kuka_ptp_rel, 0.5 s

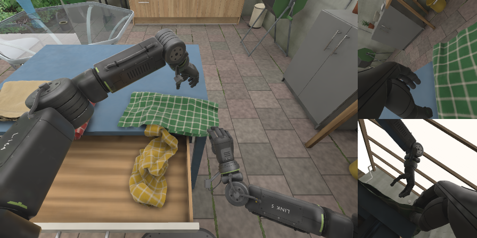R joints 15 49 -68 119 -90 -60 117, 452 -113 802, 92 24 -30, 29 8 95, 0, tips 14 36 102, 18 48 105, 3 49 105, -10 45 102, -23 46 92. L joints 81 13 -74 74 67 -69 -12, 618 -25 882, 20 24 -95, -43 89 13, 46, tips 13 -10 105, 18 -69 105, 3 -68 105, -11 -69 102, -23 -71 92. Torso joints 598. Base. Head 0 50. Camera 131 -1 1264, 64 0 -77, 0 -100 0

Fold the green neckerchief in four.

R: PTP_REL {A1 0.03, A2 0.08, A3 0.08, A4 0.25, A5 0.21, A6 0.06, A7 -0.22}
L: PTP_REL {A1 2.76, A2 -13.31, A3 -5.20, A4 -13.05, A5 4.22, A6 0.74, A7 -10.87}
SET_torso({t1 -1.3})
